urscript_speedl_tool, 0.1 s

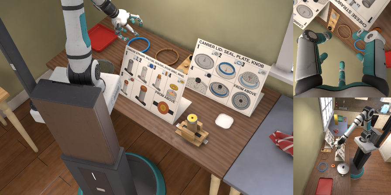R -181 1127 1370, 48 86 15, -46 10 88, 93, tips 0 -55 146, 52 -17 146, 32 44 146, -32 44 146, -52 -17 146. Base. Camera 1483, -7 78 62, 100 9 0

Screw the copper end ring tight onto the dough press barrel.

speedl(in_tool([0.062, 0.228, 0.019, 0.00, -0.01, -0.24]), a=5)
rq_move(104)
set_thumb([0.000, 0.000, 0.000])
set_index([0.000, 0.000, 0.000])
set_middle([0.000, 0.000, 0.000])
set_ring([0.000, 0.000, 0.000])
set_little([0.000, 0.000, 0.000])
set_base([0.000, 0.000, 0.00])
